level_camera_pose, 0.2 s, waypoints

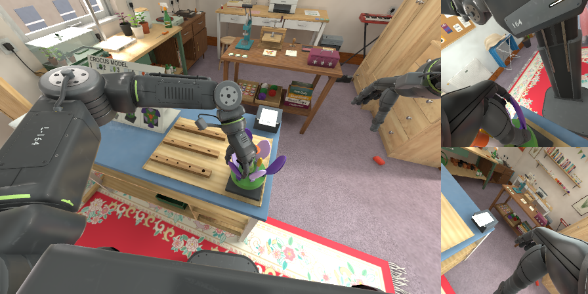R 357 257 307, 0 100 0, 12 0 99, 81, tips 13 -10 103, 18 89 104, 3 90 105, -11 90 102, -24 88 86. L 44 398 232, -13 99 -10, -65 -1 76, 33, tips 12 -8 104, 12 -69 105, 5 -38 53, -9 -36 47, -18 -35 43. Base. Head 7 52. Camera 588, 0 79 62, 100 0 0
R589564327500600500512500599081t500500500i500500500m500500500r500500500l500500500 L511599308487599490435499576033t500500500i500500500m500500500r500500500l500500500 B500500500 E500500

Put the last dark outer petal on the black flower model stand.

L511602308488599490435500576018t501481498i502518497l501501501
